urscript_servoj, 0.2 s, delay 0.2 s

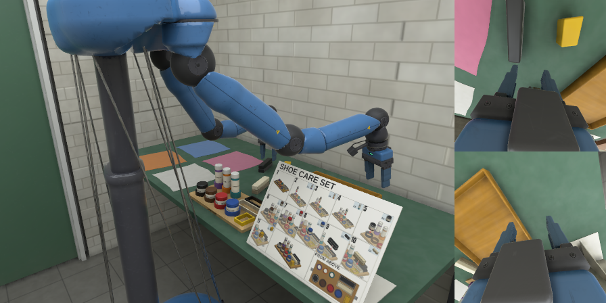R joints 0 43 59 0 -92 0, 713 -219 182, 17 0 -98, 0 -100 0, 64. L joints 15 24 76 0 -100 23, 564 347 92, 0 0 -100, 62 -78 0, 51. Torso joints 747. Base. Camera -115 -1063 680, 29 90 -33, 95 -32 -3
servoj([0.0059, 0.7547, 1.0268, 0.0036, -1.6070, -0.0020]) # right
rq_move(80) # right
servoj([0.2653, 0.4204, 1.3327, 0.0013, -1.7521, 0.4034]) # left
rq_move(117) # left
set_torso([0.747])
set_base([0.000, 0.000, 0.0000])

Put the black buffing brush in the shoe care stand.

servoj([0.0055, 0.7551, 1.0258, 0.0034, -1.6065, -0.0017]) # right
servoj([0.3025, 0.4551, 1.2733, 0.0013, -1.7280, 0.3862]) # left
set_base([0.000, 0.000, -0.0003])
